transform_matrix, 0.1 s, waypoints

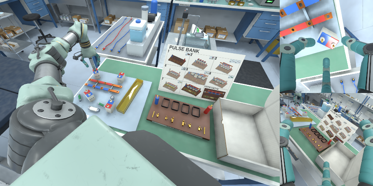R 279 -275 332, 52 84 -12, 84 -53 -11, 142, tips 0 -82 147, 71 41 147, -71 41 147. L 394 710 113, 0 0 -100, -54 84 0, 61, tips 0 45 146, 31 -18 146, -31 -18 146. Base. Head 39 51. Camera 83 49 631, 49 39 -78, 62 -78 0
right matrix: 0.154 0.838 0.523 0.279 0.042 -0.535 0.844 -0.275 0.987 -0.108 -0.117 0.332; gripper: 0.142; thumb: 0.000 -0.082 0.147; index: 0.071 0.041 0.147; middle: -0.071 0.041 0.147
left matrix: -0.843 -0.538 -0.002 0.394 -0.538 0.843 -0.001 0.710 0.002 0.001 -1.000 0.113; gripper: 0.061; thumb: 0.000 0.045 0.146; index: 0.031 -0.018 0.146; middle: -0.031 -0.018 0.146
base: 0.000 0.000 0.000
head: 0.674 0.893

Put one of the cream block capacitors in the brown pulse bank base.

right matrix: 0.153 0.838 0.523 0.279 0.041 -0.535 0.844 -0.275 0.987 -0.108 -0.116 0.332
left matrix: -0.842 -0.540 0.000 0.394 -0.540 0.842 -0.007 0.710 0.004 -0.006 -1.000 0.113; thumb: 0.000 0.040 0.147; index: 0.033 -0.019 0.147; middle: -0.033 -0.019 0.147
base: 0.000 0.000 -0.001
head: 0.661 0.889
